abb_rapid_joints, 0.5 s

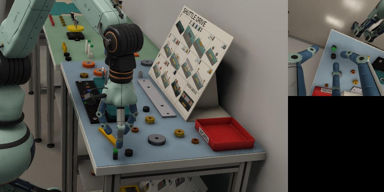R joints 62 14 97 12 65 -148, 230 -407 78, 0 2 -100, 15 99 2, 53, tips 0 -58 147, 19 11 147, -20 12 147. Torso joints 147. Base. Camera -41 -1401 639, 29 87 -40, 95 -29 8
MoveAbsJ [61.9,14.4,96.6,11.6,64.9,-148.2], vmax, fine, tool0;
g_MoveTo 52.8;
Set_thumb [0.0,-58.1,146.7];
Set_index [19.3,10.9,146.6];
Set_middle [-19.8,11.6,146.7];
Set_torso [147.0];
Set_base [0.0,0.0,0.0];

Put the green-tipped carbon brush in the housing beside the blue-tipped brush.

MoveAbsJ [62.4,16.7,96.5,11.5,62.2,-148.4], vmax, fine, tool0;
Set_thumb [0.0,-58.3,146.7];
Set_index [19.6,10.9,146.9];
Set_middle [-19.4,10.9,146.6];
Set_base [-0.1,0.1,0.0];
